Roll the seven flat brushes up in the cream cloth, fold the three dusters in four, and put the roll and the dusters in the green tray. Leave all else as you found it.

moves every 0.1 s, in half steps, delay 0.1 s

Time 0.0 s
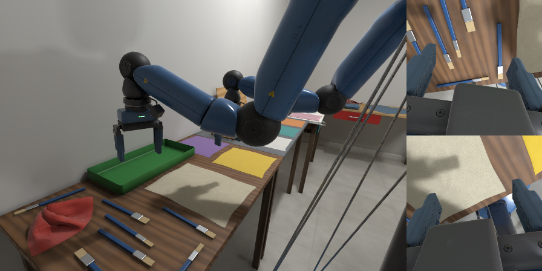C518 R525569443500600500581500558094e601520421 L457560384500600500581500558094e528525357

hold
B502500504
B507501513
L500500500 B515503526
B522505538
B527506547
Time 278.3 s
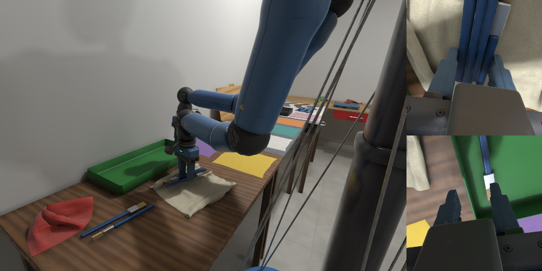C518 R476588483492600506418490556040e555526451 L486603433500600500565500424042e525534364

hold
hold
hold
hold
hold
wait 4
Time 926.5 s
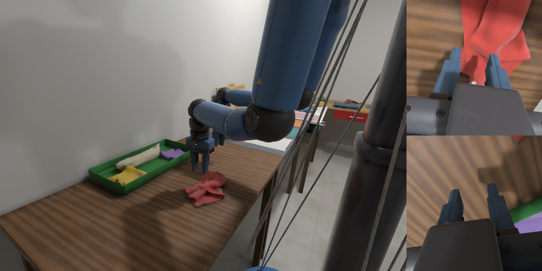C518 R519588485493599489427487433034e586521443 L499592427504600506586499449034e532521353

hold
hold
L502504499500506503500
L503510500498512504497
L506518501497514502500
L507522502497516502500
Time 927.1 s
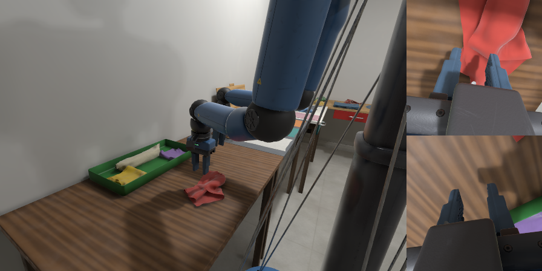C518 R519588485493599489427487433034e586521443 L500593427503600505584500445034e533521353

L507526502495518504500
L508528501495518504496
L506526501498516504500
L503524500498514504500
L503522500498508501500
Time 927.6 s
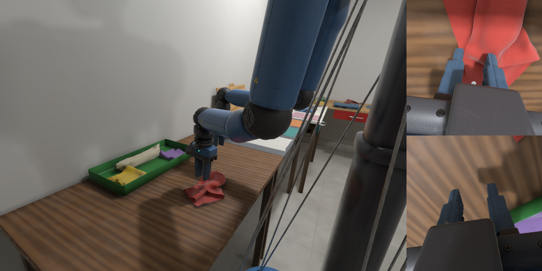C518 R519588485493599489427487433034e586521443 L501601428500600501573501432028e532521356

L500520500
L500518500
L500518500
L500516500
L500514500
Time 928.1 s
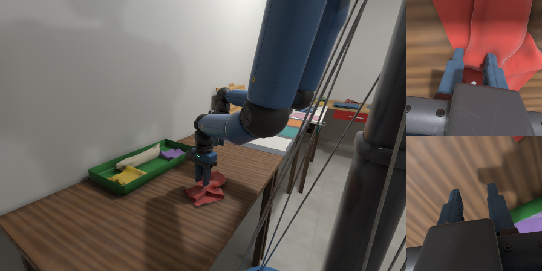C518 R519588485493599489427487433034e586521443 L502606428500600500571500430028e531521358

L500510500
L500506500
L500502500
hold
hold
L502502499
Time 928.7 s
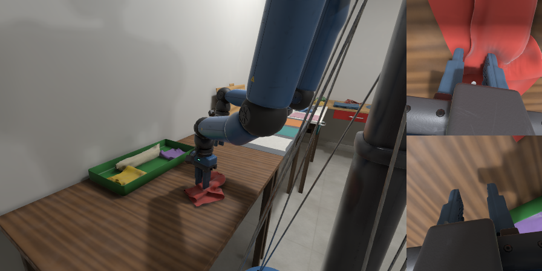C518 R519588485493599489427487433034e586521443 L501608428500600500571500430028e531521359

L502504499
hold
hold
L500500500
L500502500
L500502500500500500493
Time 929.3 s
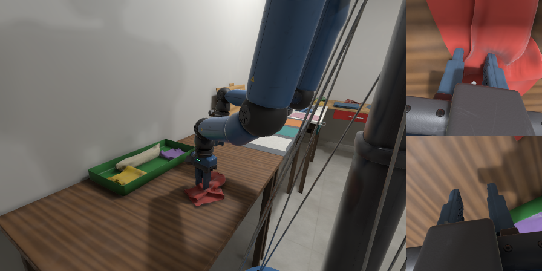C518 R519588485493599489427487433034e586521443 L502609428500600500571500430028e531521359

L498500501
L498500501
L500502500500500500504
L500502500500500500490
hold
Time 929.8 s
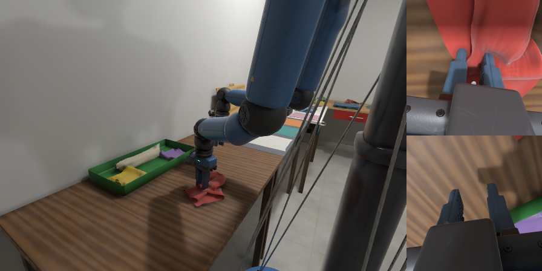C518 R519588485493599489427487433034e586521443 L501609428500600500571500430021e530520359

L500502500500500500495
hold
hold
hold
L498502501501500502495
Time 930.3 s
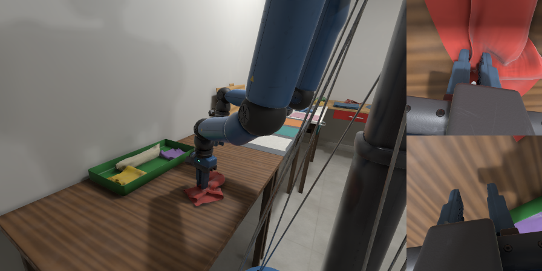C518 R519588485493599489427487433034e586521443 L501610428500600500571500430016e530520360

hold
L500500500500500500500
hold
hold
L498502501
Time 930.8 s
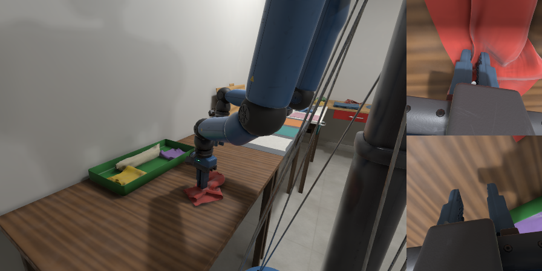C518 R519588485493599489427487433034e586521443 L501610428500600500571500430011e530520360

L498502501500500500496
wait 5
L498504501
hold
L500502500
hold
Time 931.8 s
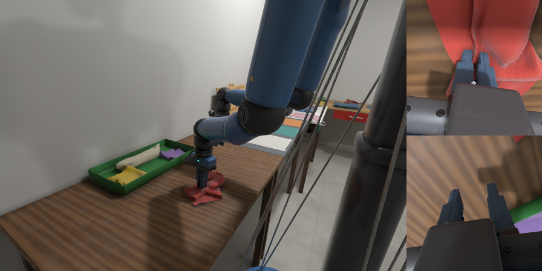C518 R519588485493599489427487433034e586521443 L501610428500600500571500430009e530520360

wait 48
L500500500
L499498498
L500496497502500499500
L500490497
L502482496502498499500
